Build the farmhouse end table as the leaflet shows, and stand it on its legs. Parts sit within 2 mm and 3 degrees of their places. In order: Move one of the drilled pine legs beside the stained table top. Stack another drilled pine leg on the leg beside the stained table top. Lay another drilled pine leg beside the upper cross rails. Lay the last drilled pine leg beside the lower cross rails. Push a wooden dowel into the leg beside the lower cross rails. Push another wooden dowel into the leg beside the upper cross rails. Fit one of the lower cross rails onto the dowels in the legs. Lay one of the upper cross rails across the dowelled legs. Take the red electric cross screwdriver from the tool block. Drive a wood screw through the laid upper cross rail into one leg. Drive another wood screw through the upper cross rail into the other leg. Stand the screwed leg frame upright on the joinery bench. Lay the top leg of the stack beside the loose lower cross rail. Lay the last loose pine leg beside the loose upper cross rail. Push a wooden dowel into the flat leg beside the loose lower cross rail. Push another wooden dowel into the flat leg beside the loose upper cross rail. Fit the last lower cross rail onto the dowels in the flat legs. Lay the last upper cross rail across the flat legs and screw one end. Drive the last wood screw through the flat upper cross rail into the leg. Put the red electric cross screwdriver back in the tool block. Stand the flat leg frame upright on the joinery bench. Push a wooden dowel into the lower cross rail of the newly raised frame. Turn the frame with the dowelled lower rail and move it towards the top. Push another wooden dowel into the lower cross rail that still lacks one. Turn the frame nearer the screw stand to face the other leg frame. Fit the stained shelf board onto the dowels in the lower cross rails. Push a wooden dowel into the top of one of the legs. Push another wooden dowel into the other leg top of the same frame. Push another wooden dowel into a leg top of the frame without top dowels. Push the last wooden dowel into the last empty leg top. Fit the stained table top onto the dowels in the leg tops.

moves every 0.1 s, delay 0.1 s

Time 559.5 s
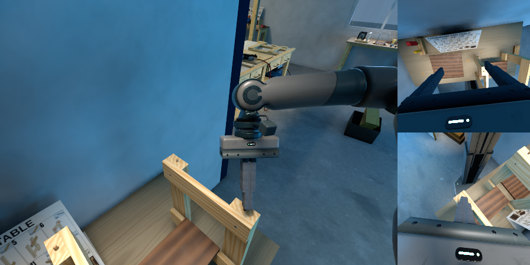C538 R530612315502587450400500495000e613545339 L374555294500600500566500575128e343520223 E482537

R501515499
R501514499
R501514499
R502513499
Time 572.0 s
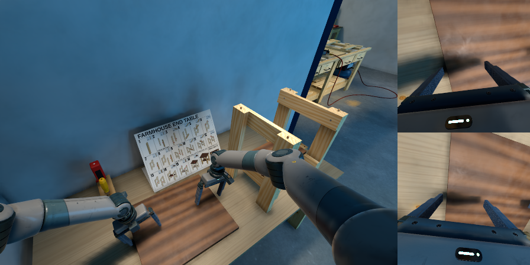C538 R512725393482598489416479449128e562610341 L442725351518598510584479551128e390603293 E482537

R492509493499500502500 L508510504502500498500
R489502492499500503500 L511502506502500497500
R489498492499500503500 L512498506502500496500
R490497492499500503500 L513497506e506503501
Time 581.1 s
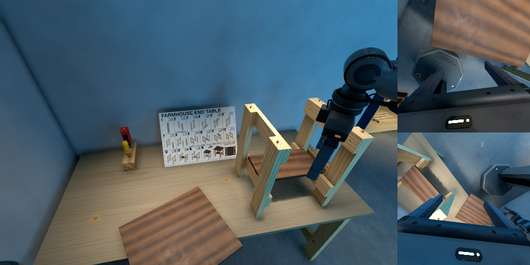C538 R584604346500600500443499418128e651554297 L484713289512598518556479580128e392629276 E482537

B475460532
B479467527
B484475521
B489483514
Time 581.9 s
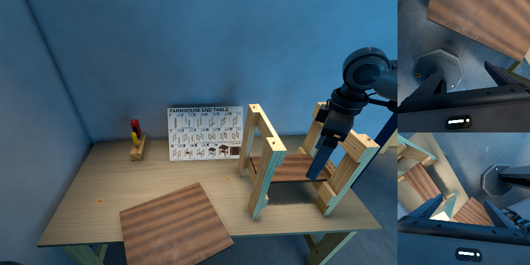C538 R584604345500600500443500418128e651554297 L484713289512598518556478580128e393629275 E482537

hold
hold
hold
hold
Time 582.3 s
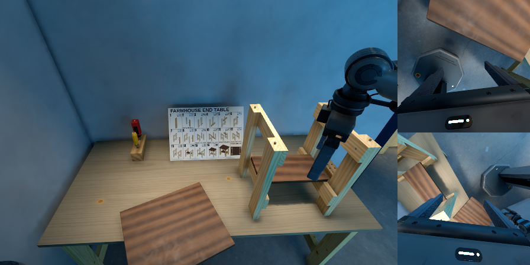C538 R585604345500600500443500418128e652554296 L484713289512598518556479580128e393629276 E482537

hold
hold
E505510
E517534
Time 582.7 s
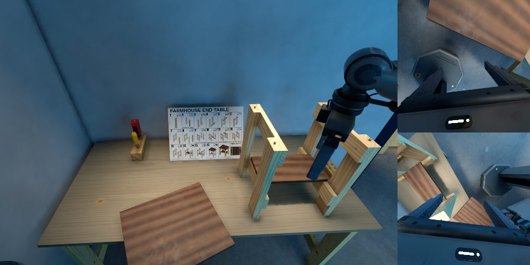C538 R585604345500600500443500418128e652554296 L485713289513598518556478580128e393629276 E482538

E532564
E542585
E542586
E532564
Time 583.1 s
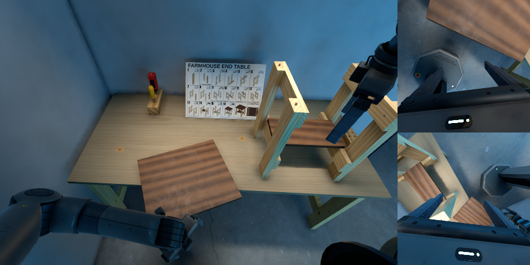C555 R601597335500600500431500427128e660547276 L494707294515598516567478571128e401622294 E491555

hold
hold
hold
hold
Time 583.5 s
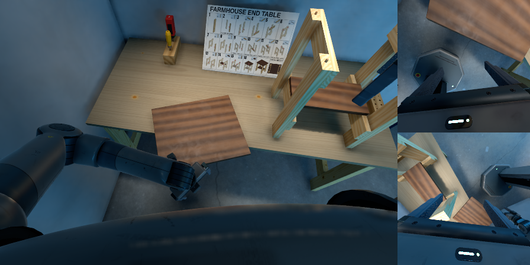C562 R608595330500600500427500432128e663545268 L498704296516598515571478567128e406620302 E494562

hold
hold
L502499501502499498460
L504499505505498496460
L509499511509495492460
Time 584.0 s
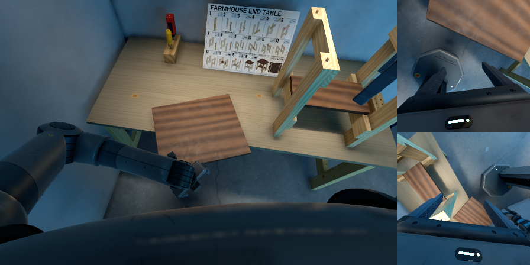C562 R608595330500600500427500432128e663545268 L498704296517597516571477567088e405620301 E494562

L513500518514493488468
L518500524520490484500
L521500529525487480500
L520501531529485478500
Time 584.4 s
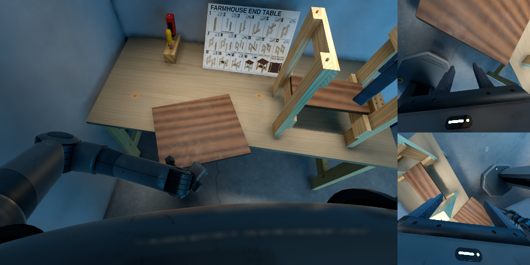C562 R608595330500600500427500432128e663545268 L504704303528589535559455567056e403626293 E494562

L516503530532484477500
L508507526533484479500e499539436
L501512520534484480500e506538434
L492517514535483482500e515537435
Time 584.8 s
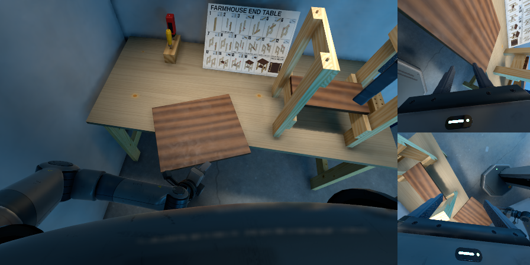C562 R608595330500600500427500432128e663545268 L507707313537565567535424555056e402638275 E494562

L485522507535482484500e525535437
L479525501534482485500e536532443
L476526497533483487500e548529450
L476524495530484488500e556525459
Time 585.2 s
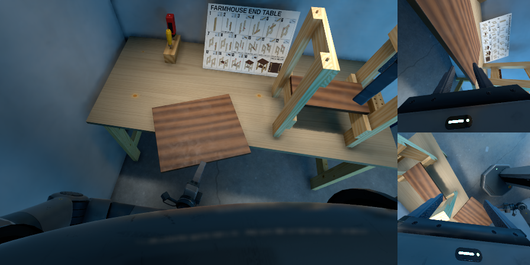C562 R608595330500600500427500432128e663545268 L502714316529531591513405528056e411648257 E494562

L477522494527486490500
L482516494521489492500
L486511495515492495500
L491506497509495497500
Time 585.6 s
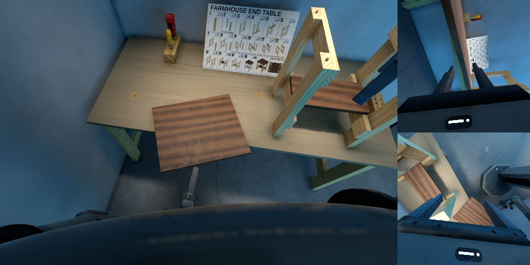C562 R608595330500600500427500432128e663545269 L496721314518504598501400504056e428654248 E494562

hold
hold
hold
hold
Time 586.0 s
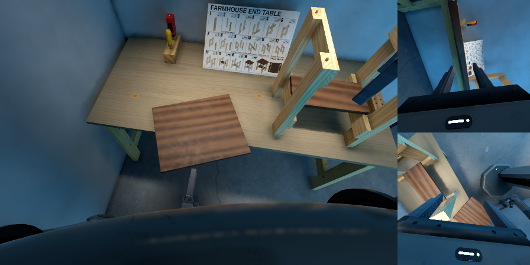C562 R608595330500600500427500432128e663545269 L495721314516500599500400500056e432654247 E494562

hold
L501499504
L502499509500499500500
L504499517
L505500523
L505500532
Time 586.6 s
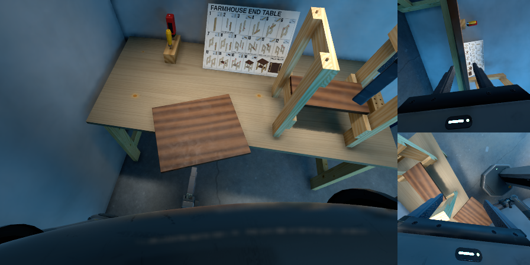C562 R608595330500600500427500432128e663545269 L496721317515500599500400500056e434654249 E494562

L505500539
L506499545
L507499547
L507499546
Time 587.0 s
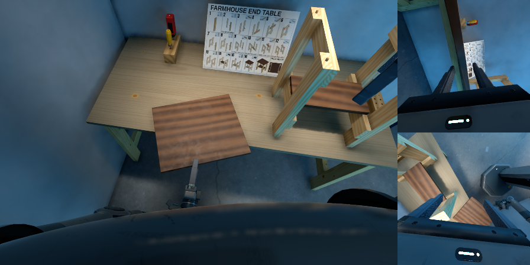C562 R608595330500600500427500432128e663545269 L497722329515500599500400500056e439653255 E494562

L507499543
L505499536
L504499528
L502499520
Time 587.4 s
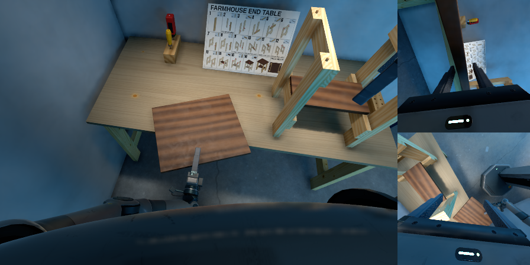C562 R608595330500600500427500432128e663545268 L500722342515500599500400499056e445651260 E494562

L502499515
L500499509
hold
L500499501
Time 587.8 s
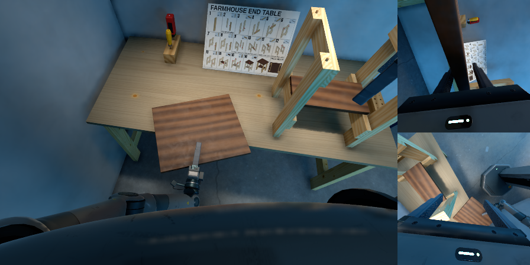C562 R608595330500600500427500432128e663545268 L500722347515500599500400500056e447651262 E494562

hold
L500499500500500499460
L499499499500500499460
L499499499500500500460
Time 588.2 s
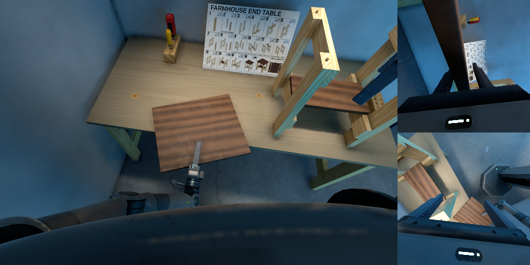C562 R608595330500600500427500432128e663545268 L500722348515500599500400500035e447651262 E494562

L499499499500500500480
hold
hold
hold
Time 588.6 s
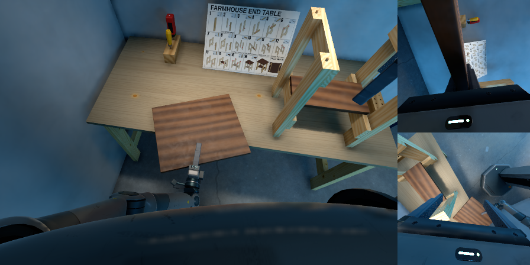C562 R608595330500600500427500432128e663545268 L500721348515500599500400500019e447651262 E494562

hold
L500497499501500500500
L500493499503500500500
L500488499505500500500
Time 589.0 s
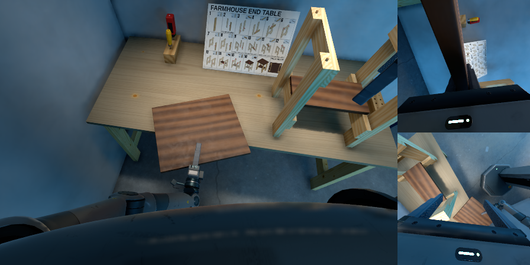C562 R608595330500600500427500432128e663545268 L500721348515500599500400500019e447651262 E494562

L500482499508500500500
L500474499
L500467500
L498464500e486497510
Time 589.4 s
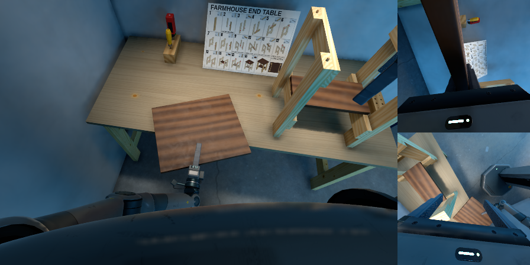C562 R608595330500600500427499432128e663545267 L501719347515502599501400502019e439651262 E494562

L499466500
L500470500
hold
L499485499509500499500
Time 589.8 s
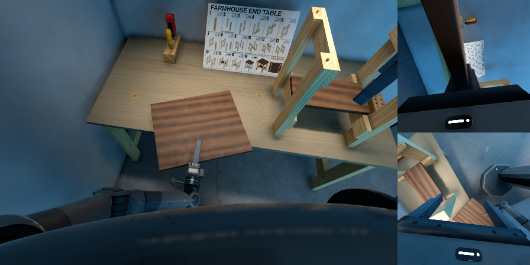C562 R608595330500600500427500432128e663545267 L501712347515500599500400500019e434650265 E494562

hold
hold
hold
L500487501
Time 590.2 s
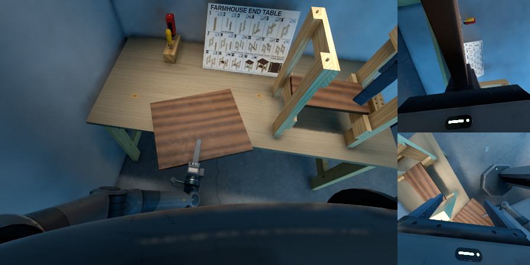C562 R608595330500600500427499432128e663545267 L501711347515500599500400500019e433650265 E494562

L501480504
L504466509508500500500
L507454514509501500500
L509443518
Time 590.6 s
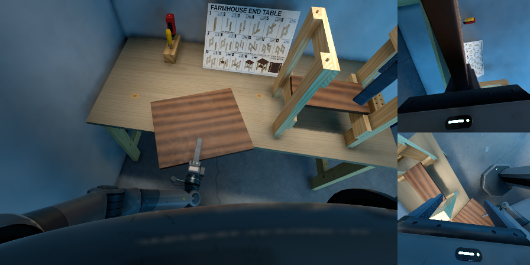C562 R608595330500600500427499432128e663545267 L502706348515501599500400501019e429648267 E494562

L511436521510502499500e489489524
L511432522e490487526
L512431523e492487526
L512430523510502499500e494487526
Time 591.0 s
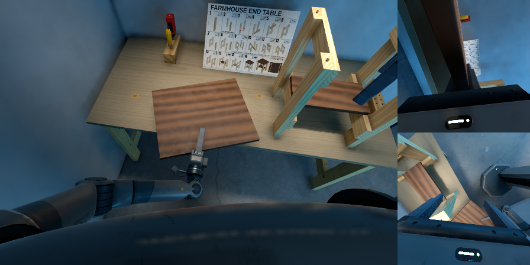C562 R608595330500600500427499432128e663545267 L506690355517501599501400501019e422644274 E494562

L512430522e496487526
L512430522510502499500e497485526
L512430523e499485526
L513430523510501498500e502485526
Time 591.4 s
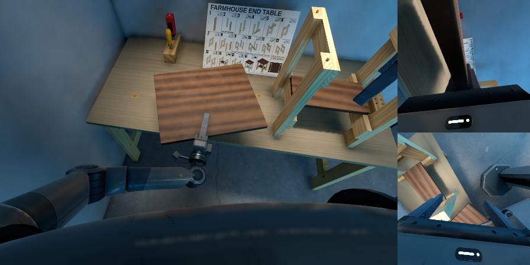C562 R608595330500600500427499432128e663545267 L510671362519501598501400501019e418639281 E494562

L513430522510502498500e503484527
L513429522510502498500e503482527
L512429522510502498500e504481528
L512429523e506481528
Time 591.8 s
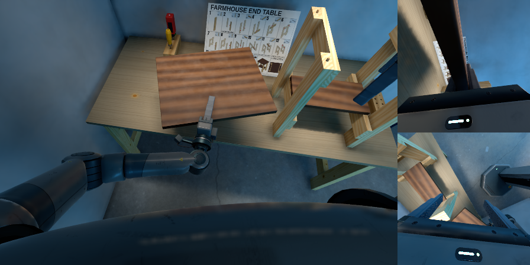C562 R608595330500600500427499432128e663545267 L514652369521501598501400501019e417634290 E494562

L512429522510501498500e508480528
L512429522510501498500e509479528
L512429522e509477528
L512430522510502498500e509476529
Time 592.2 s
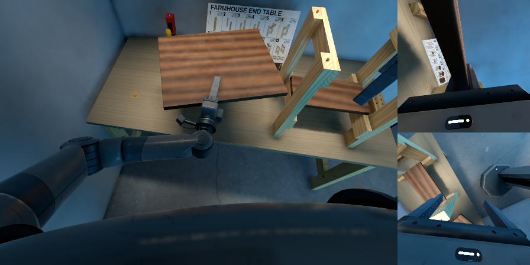C562 R608595329500600500427500432128e663545267 L518633376523501597501400501019e419627299 E494562

L511430522e511475528
L512429522510501498500e512474528
L512428522510501498500e513472528
L512428522510501498500e513471527
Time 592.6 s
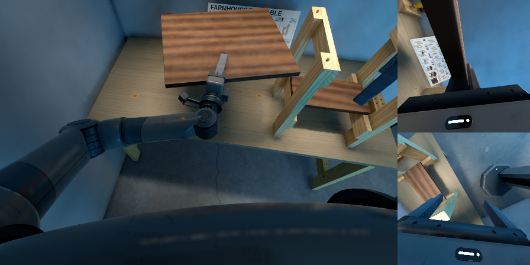C562 R608595329500600500427499432128e663545267 L522614383525502597501400501019e422618308 E494562

L512429522510501498500e513470526
R499498497 L511432521510501498500e513470524
L510436519510501498500e511472521
L507447514e509478516
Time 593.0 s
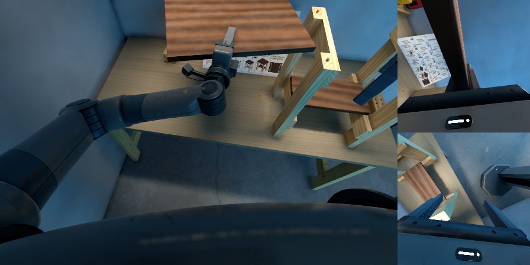C562 R608595329500600500427500432128e663545266 L527596391527501596501400501019e426608317 E494562

L505459509e507485511
L501473505509500498500e504494505
Le502499501
hold
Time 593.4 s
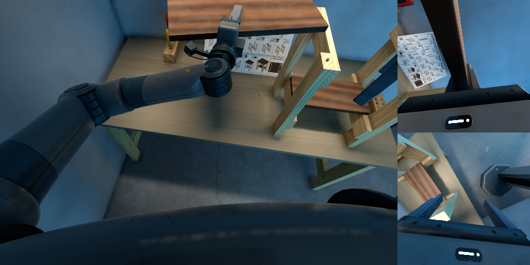C562 R608595329500600500427499432128e663545266 L529586394527500596501400500019e427603320 E494562

L498489498
hold
hold
hold
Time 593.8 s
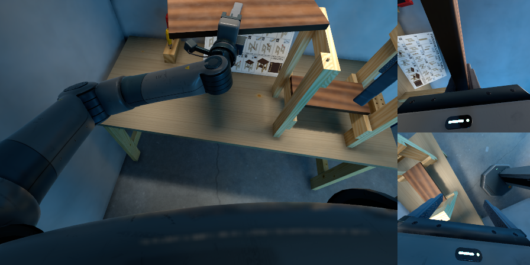C562 R608595329500600500427500432128e663545266 L529586394527501596501400500019e427603320 E494562

L499490498511500498500
L498491498513499498500 B500498499
L498491498512499498500 B499491495
B498481490
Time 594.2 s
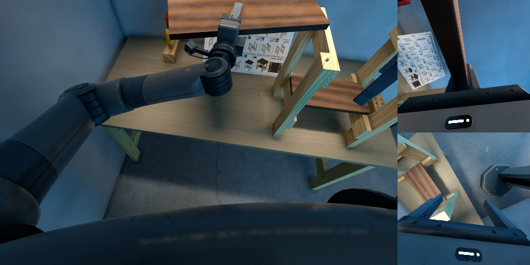C562 R608595329500600500427500432128e664545266 L529585394527496596500400496019e429604319 E494562

B496470484
B495461479
B494454475
B494448472
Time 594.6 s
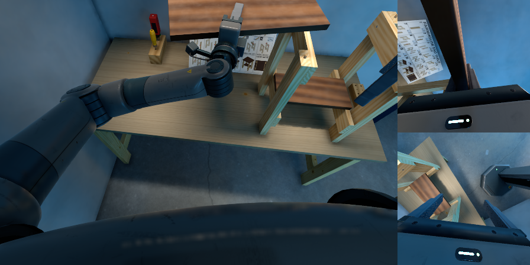C562 R608595329500600500427500432128e664545266 L530585394527497596500400497019e429604319 E494562

B493444470
L496490499510500498500 B492442468
L496490498511500498500 B492441468
B492442469
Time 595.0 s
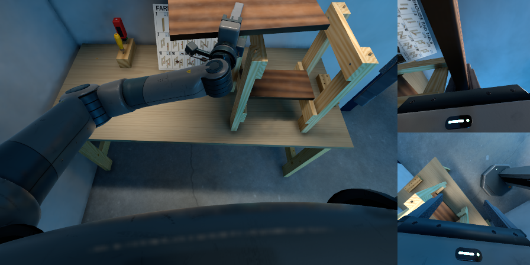C562 R608595329500600500427499432128e663545266 L529585394528495596499400495019e427604318 E494562

B493445470
B494450472
L496491498509499499500 B495457476
L494491499509499499500 B496465481
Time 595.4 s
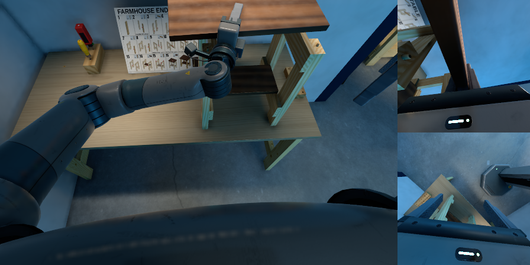C562 R607595329499600500427499432128e661545267 L529585394528495596500400495019e425604319 E494562

B497474486
B498484491
hold
hold
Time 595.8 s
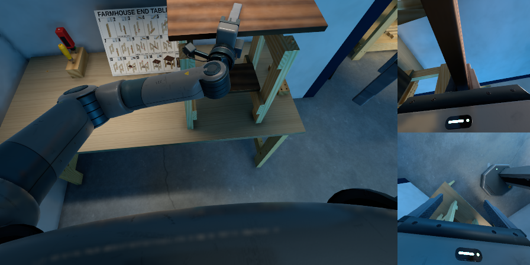C562 R606595329499600500427499432128e661544267 L528586394528495596501400494019e425604319 E494562

hold
L498491499
hold
hold
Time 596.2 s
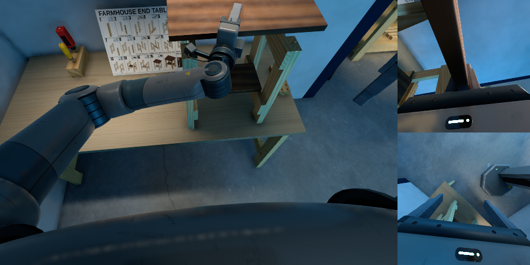C562 R608595329500600500427500432128e664545266 L529586394527495596501400495019e428604319 E494562

L501490497509501498500
Le500497502
L495490498509499498500
hold
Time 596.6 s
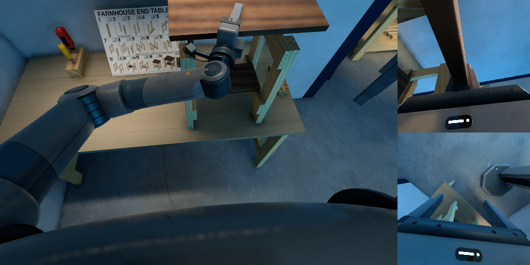C562 R607595329500600500427499432128e663545267 L529586394528494596500400494019e426604319 E494562

L498490498509499498500
hold
hold
hold
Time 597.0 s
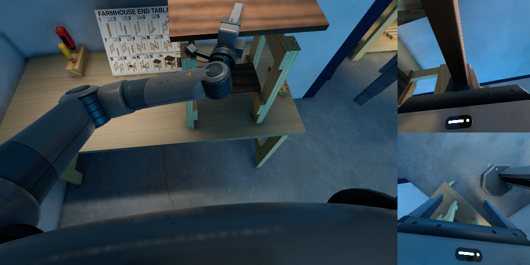C562 R608595329500600500427499432128e663545266 L529586394527494596500400493019e427604319 E494562

L498495497508500499500 E498497
E491479
E480450
E469422
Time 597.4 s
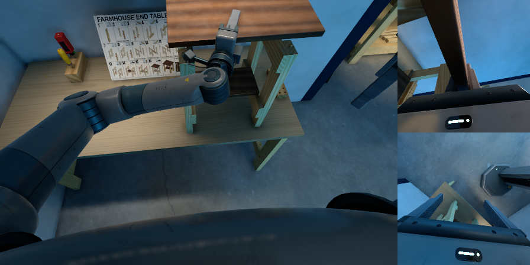C558 R605596331500600500429499430128e662546270 L524588394525494597500400494019e424606315 E493558

E465411
E469423
hold
hold
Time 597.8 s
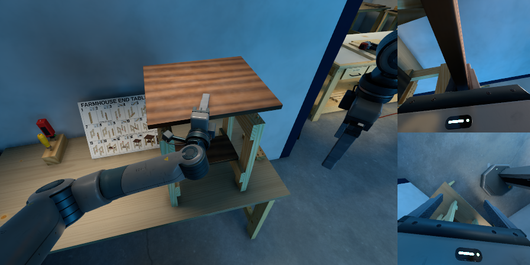C540 R591603340500600500439499421128e655553287 L503595392512494599501400494019e414613301 E485539

L498490498
hold
hold
hold
hold
